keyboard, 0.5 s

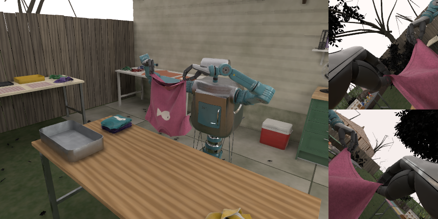R -77 254 1386, 15 71 -69, 15 -71 -69, 0, tips 15 42 123, 21 55 125, 4 54 124. L 130 253 1214, -70 71 6, 71 70 -6, 0, tips 16 -42 123, 22 -55 125, 4 -54 124. Base. Camera 1576, 1 34 94, 100 -2 0

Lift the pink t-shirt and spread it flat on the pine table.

R> d36 f7 w18 i2 q2 L> d37 f8 w18 e2 l2
